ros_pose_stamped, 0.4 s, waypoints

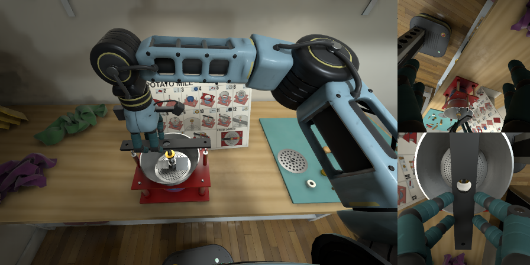R 395 67 1082, 0 -1 -100, -99 11 -1, 25, tips 19 -20 130, 19 21 131, -19 20 131, -19 -21 130. L 248 474 1161, 8 -22 -97, 93 36 0, 112, tips 19 66 131, 19 -66 131, -19 -66 131, -19 66 131. Base. Camera 129 -10 1411, 64 -11 -76, -16 -99 0
right_pose: {position: {x: 0.3948, y: 0.0671, z: 1.0818}, orientation: {x: 0.669, y: -0.743, z: 0.006, w: 0.002}}
right_gripper: {position: 0.0247}
right_thumb: {thumb_x: 0.0186, thumb_y: -0.0200, thumb_z: 0.1302}
right_index: {index_x: 0.0186, index_y: 0.0209, index_z: 0.1305}
right_middle: {middle_x: -0.0186, middle_y: 0.0201, middle_z: 0.1306}
right_ring: {ring_x: -0.0186, ring_y: -0.0209, ring_z: 0.1304}
left_pose: {position: {x: 0.2477, y: 0.4736, z: 1.1612}, orientation: {x: 0.560, y: 0.820, z: -0.069, w: 0.098}}
left_gripper: {position: 0.1117}
left_thumb: {thumb_x: 0.0186, thumb_y: 0.0661, thumb_z: 0.1311}
left_index: {index_x: 0.0186, index_y: -0.0661, index_z: 0.1310}
left_middle: {middle_x: -0.0186, middle_y: -0.0661, middle_z: 0.1310}
left_ring: {ring_x: -0.0186, ring_y: 0.0661, ring_z: 0.1310}
base: {forward: 0.0000, left: 0.0000, turn_left: 0.000}

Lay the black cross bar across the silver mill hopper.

right_pose: {position: {x: 0.3949, y: 0.0674, z: 1.0639}, orientation: {x: 0.670, y: -0.742, z: 0.006, w: 0.002}}
right_gripper: {position: 0.0099}
right_thumb: {thumb_x: 0.0185, thumb_y: -0.0125, thumb_z: 0.1279}
right_index: {index_x: 0.0186, index_y: 0.0098, index_z: 0.1273}
right_middle: {middle_x: -0.0186, middle_y: 0.0067, middle_z: 0.1261}
right_ring: {ring_x: -0.0186, ring_y: -0.0079, ring_z: 0.1260}
left_pose: {position: {x: 0.2476, y: 0.4733, z: 1.1613}, orientation: {x: 0.560, y: 0.820, z: -0.069, w: 0.098}}
base: {forward: 0.0000, left: 0.0002, turn_left: 0.000}
